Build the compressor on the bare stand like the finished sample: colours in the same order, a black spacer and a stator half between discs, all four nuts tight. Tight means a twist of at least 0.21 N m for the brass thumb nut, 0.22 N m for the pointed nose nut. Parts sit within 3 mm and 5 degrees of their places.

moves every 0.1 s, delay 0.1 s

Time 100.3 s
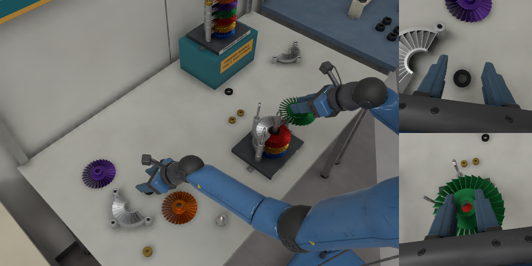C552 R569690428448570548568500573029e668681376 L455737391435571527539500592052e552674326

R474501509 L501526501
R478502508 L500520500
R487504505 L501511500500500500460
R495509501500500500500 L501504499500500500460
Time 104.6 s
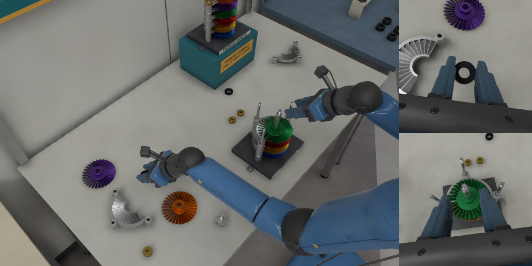C552 R568691426449571549568499573042e670681380 L456727393436571529539499592030e556675326

B508462500
B510452500
B511445500
B512441500
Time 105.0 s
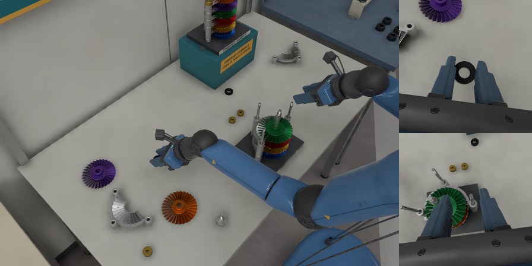C552 R579691445448571548568500573042e681681398 L468727412435571528539499592030e567675344

R500500500 B513439500
B513439500
B512441500
B511446500
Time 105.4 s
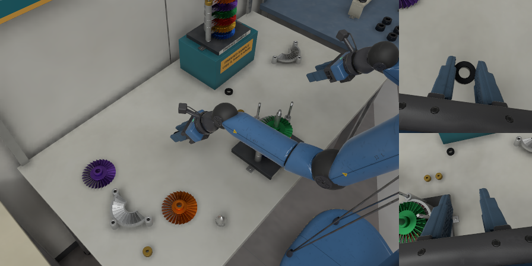C552 R594691469448571548568500573042e695681421 L482727435435571528539500592030e581675368

B510452500
B508460500
B506470500
B504482500
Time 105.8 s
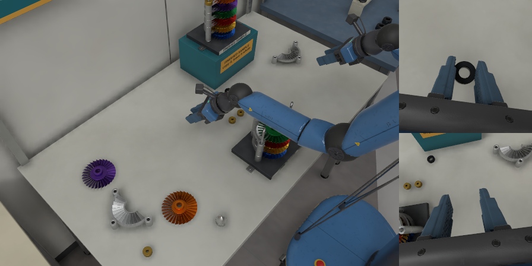C552 R604691486448571548568500573042e705681437 L493726452435571528539500592030e591675384

B502493500
hold
hold
hold
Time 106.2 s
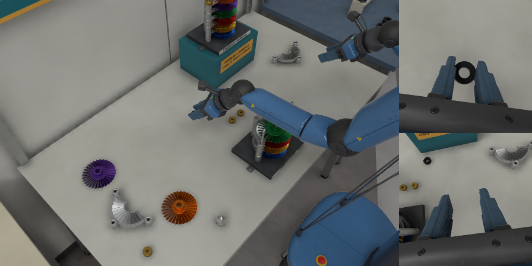C552 R604691486448571548568500573042e706681439 L493727453435571528539499592030e592675386

hold
hold
hold
hold
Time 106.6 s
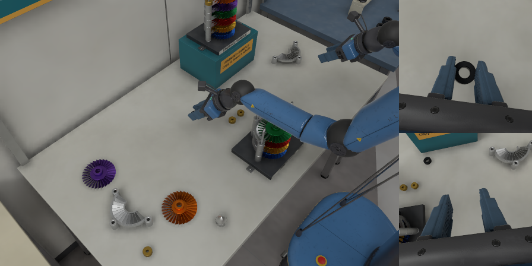C552 R605691487448571548568500573042e706681439 L493726453435571528539500592030e592675386

hold
R500503503495505502493 L505493497
R500507510489513505500 L512485496
R501512519481523509500 L521474493500501500500
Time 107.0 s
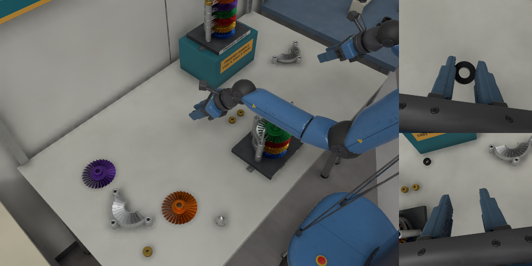C552 R604693488450573547575508566042e704681439 L495723452435571528539499592030e594676384

R501517526474531513500 L529464491
R501520530471538513500 L535457489500502500500
R501521531470542512500 L538454487
R500521532471545512500 L538454487500502500500
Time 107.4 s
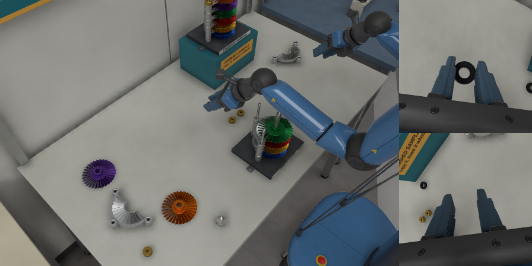C552 R604702501459583538591542505035e693682442 L510705447436571530542499591030e605680376

R500521532472546511500 L539456487
R501521532474547509500 L542465486499502500500
R501521532475549507500 L546475485499504500500
R501521532477550506500 L551489483500505500500
